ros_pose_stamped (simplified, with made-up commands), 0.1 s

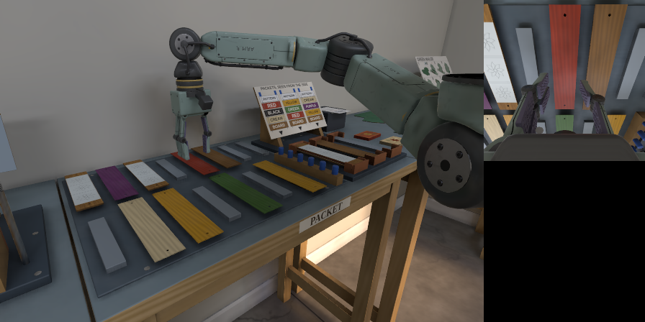R 756 145 41, -1 0 -100, 1 -100 0, 53. Base. Camera 151 440 260, 75 -55 -36, -59 -80 -1
pose: {position: {x: 0.7564, y: 0.1448, z: 0.0414}, orientation: {x: 1.000, y: 0.003, z: -0.003, w: 0.001}}
gripper: {position: 0.0531}
base: {forward: 0.0000, left: 0.0000, turn_left: 0.000}

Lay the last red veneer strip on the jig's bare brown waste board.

pose: {position: {x: 0.7573, y: 0.1449, z: 0.0383}, orientation: {x: 1.000, y: 0.003, z: 0.001, w: -0.001}}
base: {forward: -0.0001, left: 0.0002, turn_left: 0.000}
